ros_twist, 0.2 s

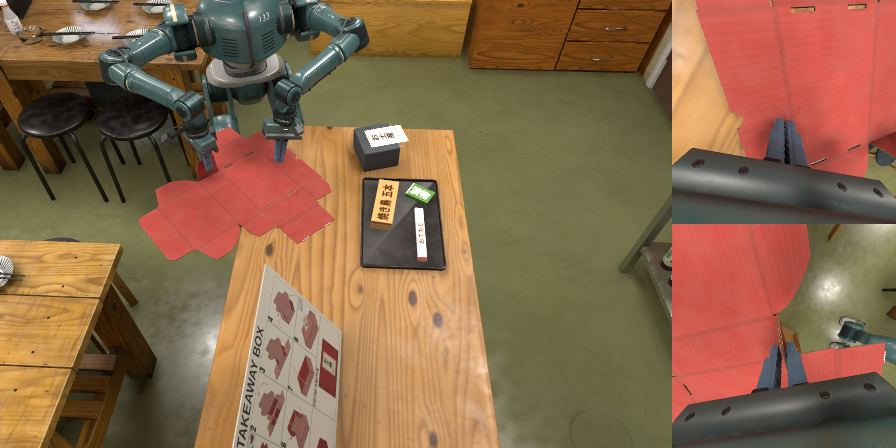R 546 -221 895, 3 1 -100, -91 -40 -3, 9. L 549 -9 867, 18 -25 -95, -1 -97 25, 3. Base. Camera 1709 -183 1940, -61 19 -77, 30 96 0

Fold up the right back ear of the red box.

right_twist: {linear: {x: 0.007, y: 0.005, z: 0.002}, angular: {x: -0.04, y: 0.10, z: 0.00}}
right_gripper: {position: 0.010}
left_twist: {linear: {x: 0.000, y: 0.000, z: 0.000}, angular: {x: 0.00, y: 0.00, z: 0.00}}
left_gripper: {position: 0.007}
cmd_vel: {linear: {x: 0.000, y: 0.000}, angular: {z: 0.00}}
